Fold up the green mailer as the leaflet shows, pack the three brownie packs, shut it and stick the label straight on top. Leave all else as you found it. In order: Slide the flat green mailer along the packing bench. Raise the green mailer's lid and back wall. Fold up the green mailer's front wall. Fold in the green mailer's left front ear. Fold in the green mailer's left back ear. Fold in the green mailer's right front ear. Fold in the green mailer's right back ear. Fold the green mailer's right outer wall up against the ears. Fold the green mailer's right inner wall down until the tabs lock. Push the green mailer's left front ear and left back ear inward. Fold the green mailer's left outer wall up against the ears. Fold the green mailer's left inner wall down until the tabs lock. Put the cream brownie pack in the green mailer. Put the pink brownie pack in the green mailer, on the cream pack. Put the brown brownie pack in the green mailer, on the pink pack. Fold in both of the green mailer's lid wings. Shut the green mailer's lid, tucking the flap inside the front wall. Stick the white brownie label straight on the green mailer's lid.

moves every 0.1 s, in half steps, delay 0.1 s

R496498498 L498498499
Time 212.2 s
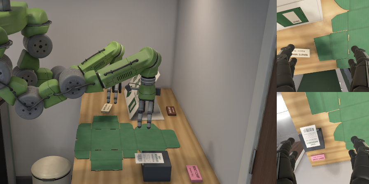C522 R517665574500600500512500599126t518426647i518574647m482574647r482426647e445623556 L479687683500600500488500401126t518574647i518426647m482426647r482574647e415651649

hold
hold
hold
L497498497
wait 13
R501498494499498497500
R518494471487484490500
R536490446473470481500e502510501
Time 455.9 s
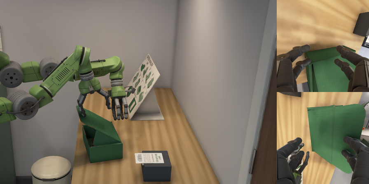C522 R462671601522597506406522473096t518444647i518555647m482555647r482444647e398645551 L491694629514589457525455414059t518538647i518462646m482462647r482538646e408636633

R474572491496500517500i500502500m500502499 L502564444
R477572494494500516500 L491550464
R481570495494500516500m500503499e503508500 L487536481e489532491
R487564497496500515500m500501500 L488522490
R494554495498500512500m500500501 L491512495
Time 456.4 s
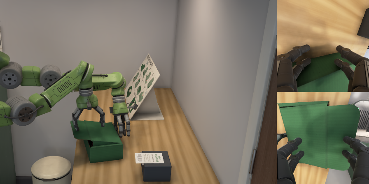C522 R455690600506600501404506472096t518444647i518556647m482557646r482444647e397650549 L493709617515589458525455414059t518538647i518462646m482462647r482538646e408643627

R497544497500500503500
R497534497505500481500m500499500
R493528496512500461500
R491528495514500452500i500499500m500498500
R494526495513500451500m500498500r500501500
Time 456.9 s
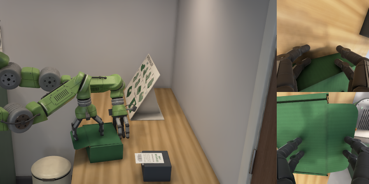C522 R455701600514599504405515473098t518444647i518557646m482557646r482443647e391658546 L492711617516589458524455414059t518538647i518462646m482462647r482538646e407645626

R485518493512500458500
R472508490509500468500i500499500m500498501
R462504486506500474500 Lm500499500
R465500489508500475500
R494490498505500481500
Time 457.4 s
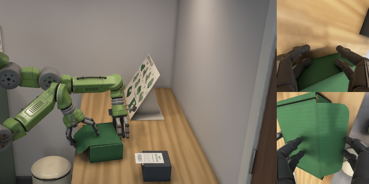C522 R450704598545589512415546476097t518444647i518556646m482555647r482444647e375672534 L492711617515589458524455414060t518538647i518462646m482462647r482538646e407645627

R528478507503500487500
R541468511m500501500
R539462509
R538458511499500504500
R541460511497500513500
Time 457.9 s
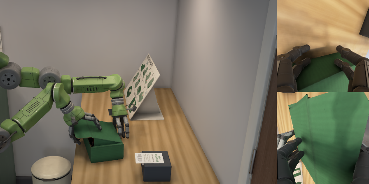C522 R456698600553584515420555477097t518443647i518556646m482557647r482444647e375672535 L492711617516589458524455414060t518538647i518462646m482461647r482538646e407645627

R547476513491502529500 Lm500501500r500501501
R552496515488502542500m500498500
R555510515486500551500i500499501
R544512510486500548500
R503476497t500505501m500497501 Lm500501500
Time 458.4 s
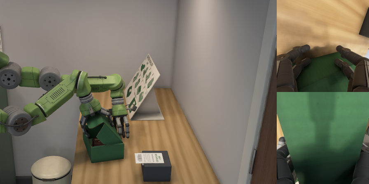C522 R467694603528596508408529473101t518440646i518557646m482557646r482440646e395657548 L492711617516589457524455414060t518538647i518462646m482461647r482538647e407645627

R462436486499502504500t500505501r500505501
R439412480504500493500t500506501
R437404479503500490500i500495500m500495500r500506501
R450404485502500491500t500506500i500491500m500490500r500509501e481486497 Le504496501
R470402493501500496500t500507500i500489500m500490500r500511500e493460505 Le504498501
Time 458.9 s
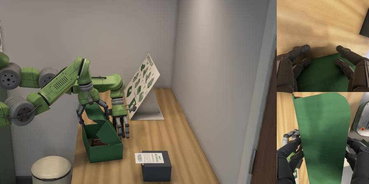C522 R460679601523597507407524473094t518445647i518555647m482554647r482445647e394649548 L492711616516589458524455414060t518538647i518462646m482462647r482538647e407645626

R491398498t500497500i500504500m500505500r500496500
R500400500m500509500
R500436497r500492499
R497474497
hold
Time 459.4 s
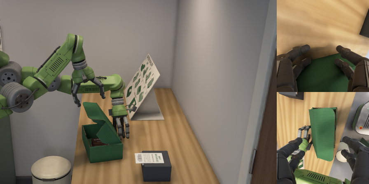C522 R457656600525597507407526473094t518444647i518555647m482555647r482445647e394636550 L492711617516589458525455414060t518538647i518462646m482462647r482538647e407645626

hold
hold
hold
R498498499
R500498500
hold
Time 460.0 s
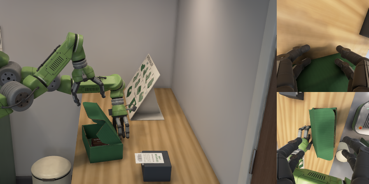C522 R457655600524597507407525473095t518444647i518555647m482556647r482444646e394635550 L492711617516589458525455414060t518538647i518462646m482462647r482538647e407645626

hold
hold
R506504499499500502500t500507500i500496500m500495500r500506501
R514508502499500504500t500513500i500490500m500490500r500512501 L497498497
R519508503498502506500i500489500m500489500r500512500
R519508503498502506500i500489500m500489500r500511500
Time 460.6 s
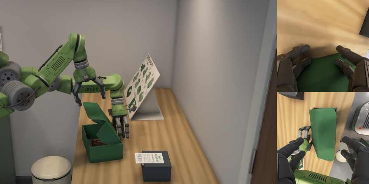C522 R459656601523597506407524473084t518451647i518551647m482551647r482449647e396635551 L492711616516589458525455414060t518538647i518462646m482462647r482538647e407645626

R519508503499500504500t500503500i500491500m500495500r500504500 L497498497
R517508504501500506500t500503500i500496500m500495500r500505500
R516508503501500506500t500500499i500500499m500499500r500501500
R516508503499500504500t500504499i500487498m500485498r500515498 L496498499
R516510503499500504500t500502500i500498500m500498500r500502500
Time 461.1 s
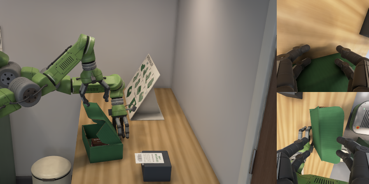C522 R463659602518598505405518473066t518459647i518540647m482541647r482459647e401632553 L492711616516589458525455414060t518538647i518462646m482462647r482538647e407645626

R513512503499500504500t500506499i500493499m500493499r500507499
R506518499t500501500i500504500m500504500r500495500
R497522497i500504500r500496500
R488526495500500500500
R480530493
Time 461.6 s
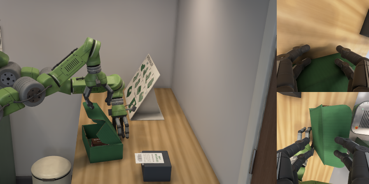C522 R467664603514599503405514473058t518462646i518536646m482536646r482464646e404633554 L492711617516589458525455414060t518538647i518462646m482462647r482538647e406646626

R472534490
R466540487
R468546489
R475550492
R488552495
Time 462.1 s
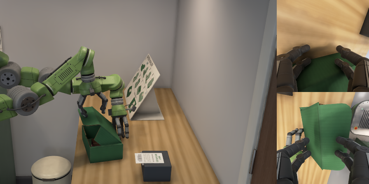C522 R460674601514599503405514473060t518462646i518538646m482537646r482462646e398641551 L491711617516589458525455414060t518538647i518462646m482462647r482538647e406646626

R504552498
R523546504m500500501
R535536508m500499501
R536530510
R529526506i500496500m500494500
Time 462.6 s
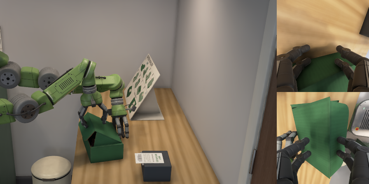C522 R463686602513599503405513473064t518462646i518541646m482543647r482462646e399647551 L492711617516589458524455414060t518538647i518462646m482462647r482538647e407645626

R516516503i500493501m500492500 L495498496r500500499
Ri500492501m500490500
R501500498i500491500m500489499
Ri500490500m500488499
Ri500490499m500488499
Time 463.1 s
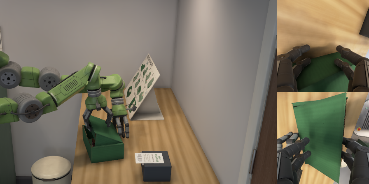C522 R467690603513599503405513473065t518462646i518542647m482543647r482462646e402648552 L492711617516589457525455414060t518538647i518462646m482462647r482537646e407645627

Ri500490499m500488499 Lr500501500
hold
Ri500494500m500491500
Rm500493500
Ri500497500
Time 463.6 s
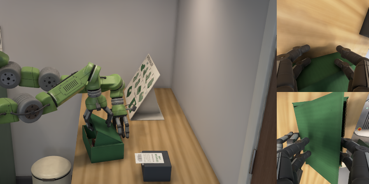C522 R467690603513599503405514473058t518462646i518535646m482536646r482462646e402648552 L492711617516589457525455414060t518538647i518462646m482462647r482537646e407645626

Ri500498500m500495500 Lr500502501
Ri500499500
R493506496501500498500m500496500
R482522493503498497500i500499500
R475534492501498496500i500501500m500497500
R474534491501498496500m500498500
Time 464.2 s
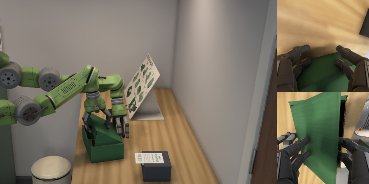C522 R465693603515599504405515472058t518461646i518535647m482535647r482461646e400650551 L492711617516589457525455414060t518538647i518462646m482462647r482538647e407645626

R476528491501500498500i500501500
Rt500503500m500497499r500504500
Ri500495499m500493499 Lr500500499
Rt500509499i500488498m500487498r500513499
Rt500511499i500485498m500485497r500515499 Lm500499500
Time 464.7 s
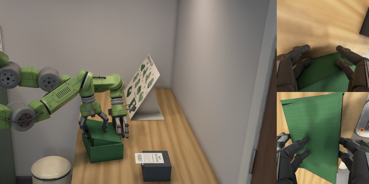C522 R462696602517598505406518472062t518459646i518537647m482537647r482457646e396655548 L491711616516589458525455414060t518538647i518462646m482462647r482539647e406645626

Rt500511499i500486498m500485497r500517499
Rt500512499i500486497m500485497r500518498 Lm500499500
Rt500508499i500492498m500491498r500513499 Lm500501500
Rt500504499i500497499m500497499r500508499
Rt500501500i500501500m500501500r500505500
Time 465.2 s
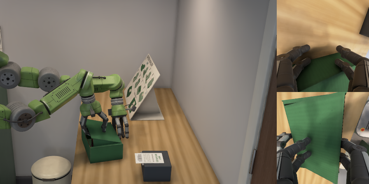C522 R462696602518598506406519472046t518465646i518527645m482527646r482463646e396655548 L491711616516589458525455414060t518538647i518462646m482462647r482539646e406646626

R491506495t500500501i500503500m500502500r500503500
R488504493498496506500t500493501i500511501m500510501r500496501
R486504491496496507500t500485501i500521501m500520501r500487501
R488506493495498512500t500483500i500522501m500522500r500485501
R490508494496500515500t500485499i500518499m500518499r500486500
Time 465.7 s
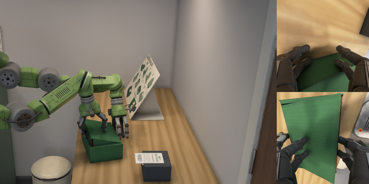C522 R460696601515599505406516470076t518453647i518545647m482545648r482453647e395655548 L491711616516589458525455414060t518538647i518462646m482462647r482539646e406646626

R491508495496500515500t500490499i500508499m500509499r500490499
R491510495495500512500t500494499m500503499r500494499
R493510496497500510500
R493510496t500500499m500499500r500499500
R493510496498500506500t500501500r500501501
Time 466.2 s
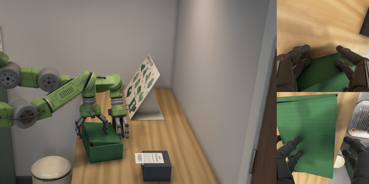C522 R459698601506600502405506470101t518439646i518556647m482557646r482439646e398652549 L491711616516589458525455414060t518538647i518462646m482462647r482539646e406645626

R493512496496500507500t500502500r500502501
R494512495496500507500t500503501r500504502
R494510495498500506500t500505502i500496501m500496501r500507502 L502496501
Rt500509501i500490501m500490501r500514502 L508490506500496500500
R495498496t500512501i500484501m500485501r500520502 L511478512500494500500
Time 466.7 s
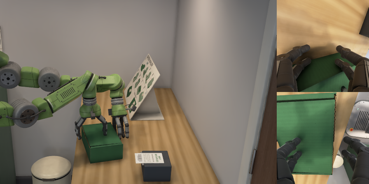C522 R458699600504600501405504470099t518441646i518556647m482555647r482438646e398652550 L492711617516589458525455414060t518538647i518462646m482462647r482539646e407645626

R493476496499500502500t500513501i500485500m500486500r500520502 L508460515
R493456496500500497500t500505500i500495500m500495500r500513501 L503444518
R494442498502500494500t500492499i500514499m500514499r500491499 L497440519
R495442496502500494500 L497440519
R495444496501498496500 L499440517
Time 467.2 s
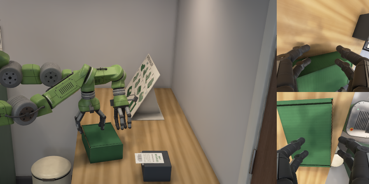C522 R457690600506600502405507470084t518448647i518548647m482549647r482451648e397649549 L494699622517589458527455415060t518538647i518462646m482462647r482539646e408640629

R497454497500500497500 L498452514
R497476497501500498500 L499476507
hold
hold
hold
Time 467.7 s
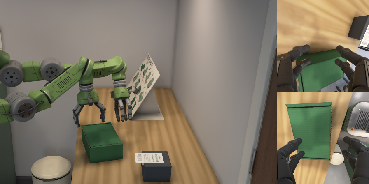C522 R457683600509600503405509470095t518444646i518556647m482556647r482444647e397646549 L494691624517589458527455415060t518538647i518462646m482462647r482539646e409635630

R529502462504504483500t500508500i500495500m500495500r500505500e489514473 L497498497e504502501
R560506425510510466500t500514500i500489500m500489500r500510500e478546448 Le504500501
R574512408512512458500i500488500m500488500r500512500
R576516409512512455500i500488500m500488500r500512500
R577522414510512451500i500488500m500488500r500512500
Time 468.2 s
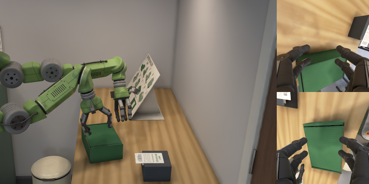C522 R470685586531595508408532477071t518457646i518545647m482545647r482455647e393654541 L494691624517589458527455415060t518538647i518462646m482462647r482539646e409635630

R578530416510512448500t500502500i500488500m500488500r500512500
R576536418509514445500t500505500i500488500m500488500r500512500
R575540419509514442500t500510500i500488500m500488500r500512500
R574544418507516438500t500512500i500488500m500488500r500512500
R567540423506516437500t500512500i500495500m500495500r500505500
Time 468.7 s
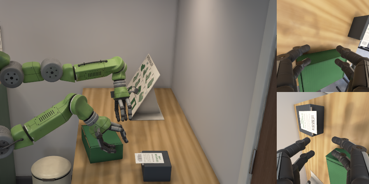C522 R492693564571570509431572492045t518466646i518527647m482527647r482473647e382671527 L494691624517589458527455415060t518538647i518462646m482462647r482539646e409635630

R541526451502510457500t500512500i500495500m500495500r500505500
Rt500503499i500493498m500493498r500507498
Rt500510497i500479493m500479493r500521493
Rt500501500i500499500m500499500r500501500
R497500500501500498500t500508499i500493498m500493498r500508498
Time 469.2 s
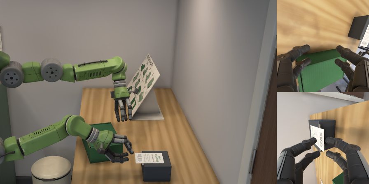C522 R500697556586551505449586496013t518481645i518510643m482511643r482489643e376678522 L494691624517589458527455415060t518538647i518462646m482462647r482539646e409635630

R498500499t500499502i500510503m500510503r500490503
R507506498r500493502
R522520502t500497501
R530526504m500503501
R533520504
